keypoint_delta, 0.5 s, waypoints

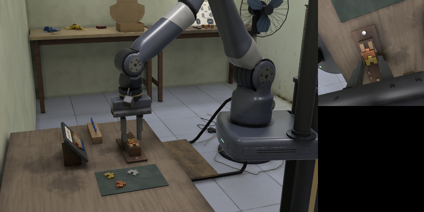R -81 439 1026, 1 100 1, -96 1 -29, 33. Camera 490, 0 32 95, 100 0 0

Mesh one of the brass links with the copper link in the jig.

R501481480505501495494501504
